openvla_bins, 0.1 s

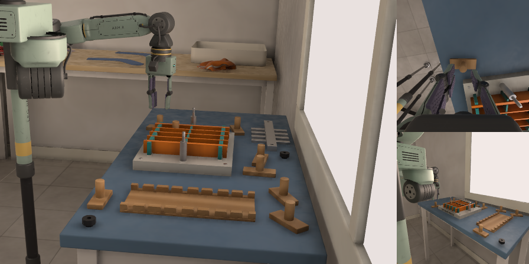R -121 -94 1601, -4 96 29, 97 11 -23, 35. Base. Camera 468, 4 -96 -29

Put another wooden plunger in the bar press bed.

128 130 128 128 128 128 74 128 128 128
